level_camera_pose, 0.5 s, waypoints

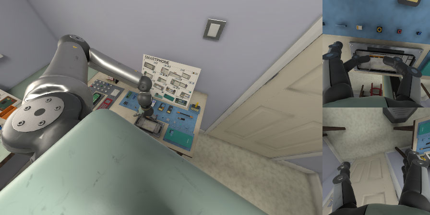R 520 289 1, 0 100 0, -84 0 55, 126, tips 0 -75 145, 23 74 147, 0 74 147, -23 74 147. L -98 678 338, -5 100 2, 92 5 -38, 27, tips 0 24 129, 23 -82 143, 0 -21 131, -23 -91 139. Base. Head 33 58. Camera 1503, 0 85 53, 100 0 0
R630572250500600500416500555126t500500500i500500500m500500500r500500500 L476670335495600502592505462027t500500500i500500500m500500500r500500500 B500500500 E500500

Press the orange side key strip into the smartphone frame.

L477671332496600501592504462013t500497499m500505498
